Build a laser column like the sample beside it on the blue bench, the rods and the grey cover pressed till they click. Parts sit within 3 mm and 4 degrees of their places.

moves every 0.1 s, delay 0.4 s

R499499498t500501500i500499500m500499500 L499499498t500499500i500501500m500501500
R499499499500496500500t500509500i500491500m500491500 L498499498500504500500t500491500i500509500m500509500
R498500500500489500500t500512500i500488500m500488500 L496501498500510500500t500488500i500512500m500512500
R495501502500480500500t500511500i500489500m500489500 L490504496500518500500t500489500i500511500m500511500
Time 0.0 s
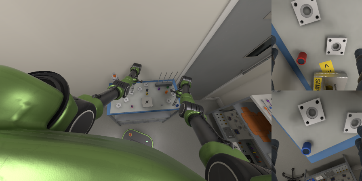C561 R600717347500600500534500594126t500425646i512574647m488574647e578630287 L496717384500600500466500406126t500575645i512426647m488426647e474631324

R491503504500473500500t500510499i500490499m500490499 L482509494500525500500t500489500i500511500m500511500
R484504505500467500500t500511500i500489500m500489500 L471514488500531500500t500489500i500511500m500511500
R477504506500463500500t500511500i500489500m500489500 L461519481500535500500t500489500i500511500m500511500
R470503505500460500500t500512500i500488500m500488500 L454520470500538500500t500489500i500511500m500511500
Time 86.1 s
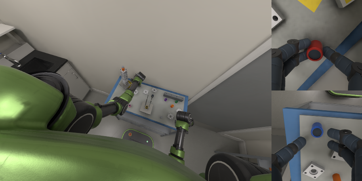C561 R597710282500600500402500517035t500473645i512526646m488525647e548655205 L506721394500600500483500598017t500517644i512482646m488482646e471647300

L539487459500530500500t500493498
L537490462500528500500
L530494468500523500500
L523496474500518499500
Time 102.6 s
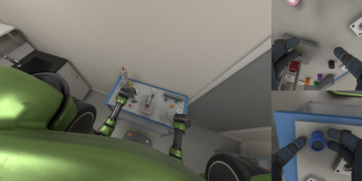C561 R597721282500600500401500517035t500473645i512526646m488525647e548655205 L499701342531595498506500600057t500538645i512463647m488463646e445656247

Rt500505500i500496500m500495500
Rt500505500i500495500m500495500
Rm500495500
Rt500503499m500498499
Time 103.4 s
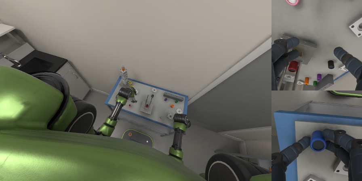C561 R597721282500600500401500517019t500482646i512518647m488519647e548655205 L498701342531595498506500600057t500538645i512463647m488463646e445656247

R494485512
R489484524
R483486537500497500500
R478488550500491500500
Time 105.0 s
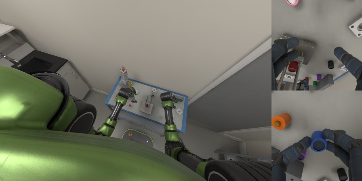C561 R573711332501600500410500457017t500484645i512517646m488518646e557657236 L498701342531595498506500600057t500538645i512463647m488463646e445656246

R472500561501475500500
R475503556501478500500
R480504547500482500500
R484505538500486501500
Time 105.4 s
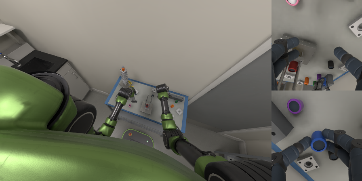C561 R562710353500600500429500430017t500484645i512517646m488518646e555653252 L498701342531595498506500600057t500538645i512463647m488463646e445656246

R489504527501491501500
R494503515501495501500
R497501505
hold
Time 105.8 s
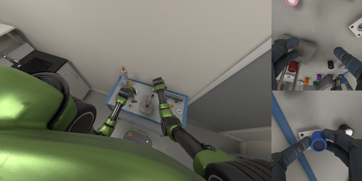C561 R554711371501600499448500414017t500484645i512517646m488518646e553646269 L498701341531595498506500600057t500538645i512463647m488463646e445656246

hold
hold
hold
hold
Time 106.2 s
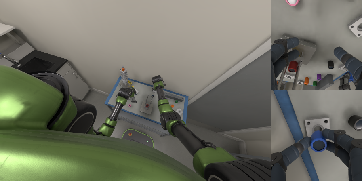C561 R552712377500600500454500411017t500484645i512517646m488518646e552642276 L498701341531595498506500600057t500538645i512463647m488463646e445656246

hold
R501499498
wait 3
R501505499
R501511499499500500500
R501514499
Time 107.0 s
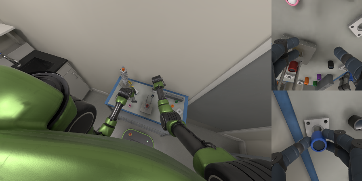C561 R552712376500600500454500411017t500484645i512517646m488518646e552643276 L498701341531595498506500600057t500538645i512463647m488463646e445656246

R501514499498500500500
R501512499
R501510500
R501507499
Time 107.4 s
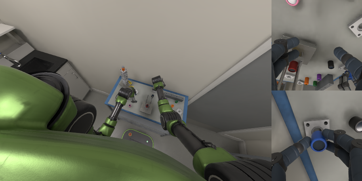C561 R552714376500600500454499411017t500484645i512517646m488518646e552642276 L498700341531595498506500600057t500538645i512463647m488463646e445656246

hold
hold
hold
Rt500505499m500496499
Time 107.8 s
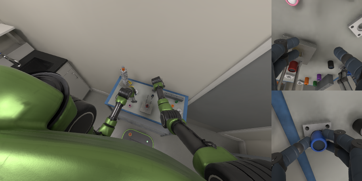C561 R553719376500600498454498411017t500484645i512517646m488518646e552641278 L498701341531595498506500600057t500538645i512463647m488463646e445656246

Rt500502500i500498500m500499500
Rt500499500i500501500m500501500
Rt500498500i500502500m500502500
Rt500497500i500504500m500503500
Rt500496500i500505500m500504500
Rt500487500i500512500m500512500
Rt500480500i500518500m500518500
Rm500514500
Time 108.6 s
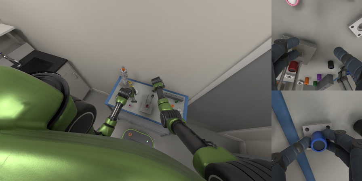C561 R553719376500600498454498411020t500482645i512518646m488520646e552640279 L498701341531595498506500600057t500538645i512463647m488463646e445656246

hold
Rm500503500
Rt500498500
R501497500t500498500i500501500m500501500
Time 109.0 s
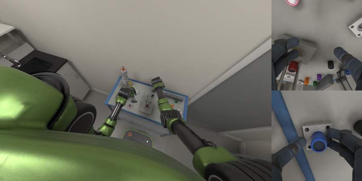C561 R553719376500600498454498411043t500470645i512529647m488530647e552640279 L498700341531595498506500600057t500538645i512463647m488463646e445656246

R501487500
R501477499t500497500
R502473498501500500500
R503476496502500500500
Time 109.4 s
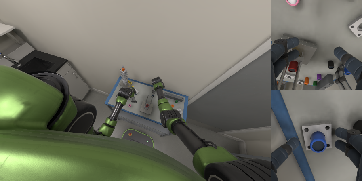C561 R553719376500600498454498411060t500461645i512538646m488538647e552641279 L498700341531595498506500600057t500538645i512463647m488463646e445656246

R503485496502500500500
hold
Rt500501500
hold
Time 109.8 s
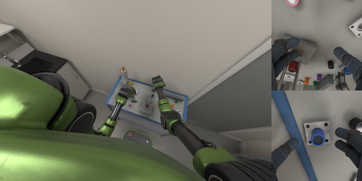C561 R553713376500600498453499411062t500460645i512539646m488539647e552642277 L498700341531595498506500600057t500538645i512463647m488463646e445656246

hold
R500506498
R500514498
R500519498
R500520498
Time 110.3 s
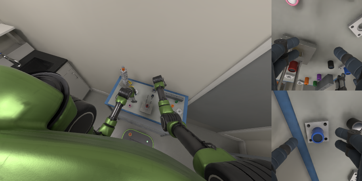C561 R553711376500600500453500411062t500459645i512539646m488539647e552643274 L498701341531595498506500600057t500538645i512463647m488463646e445656246

R500519499
R500518498
R500515498
R500513498
